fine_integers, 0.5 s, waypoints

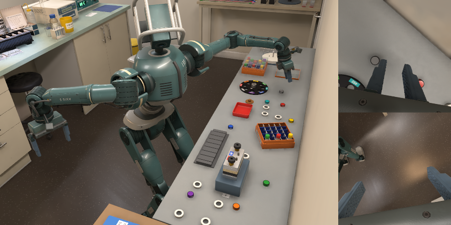R 57 -590 192, 0 0 -100, 0 -100 0, 110. L 392 598 115, 21 23 -95, 74 -68 0, 29. Base. Camera 1035 -892 915, -61 57 -55, 70 71 -5
5720,-58950,19183,31413,-1,6,11000,39219,59838,11476,-27315,-12026,-4394,2901,0,0,0

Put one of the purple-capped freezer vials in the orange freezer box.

5728,-58951,19183,31411,1,2,11000,29333,77288,11538,-27121,-12223,-4424,2901,-3,20,1
